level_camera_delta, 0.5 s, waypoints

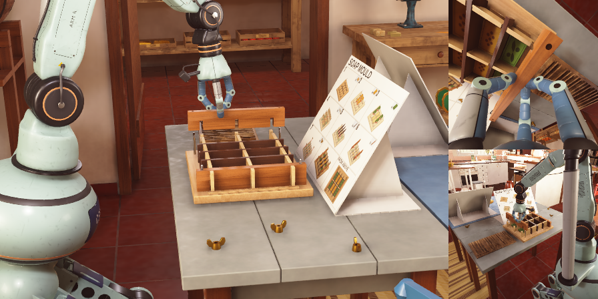R -26 487 1807, 12 99 -2, -11 3 99, 10, tips 0 -20 146, 5 8 141, -6 8 142. Base. Camera 622, -1 31 95, 100 3 0

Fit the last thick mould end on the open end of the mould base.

R501512499501500499490t500522489i487487489m515487488 B500500500
